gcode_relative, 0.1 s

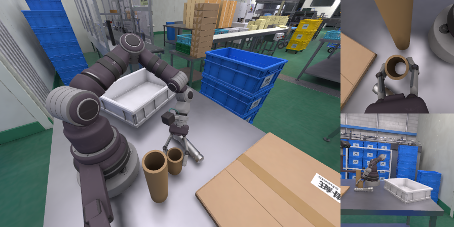R 167 -106 859, -47 -44 -76, -68 73 0, 47. Camera 47 -268 1197, 42 65 -64, 84 -54 0

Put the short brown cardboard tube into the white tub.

G91 G1 X0.2 Y2.2 Z7.0 A-0.1 B0.0 C-0.5 S36.0
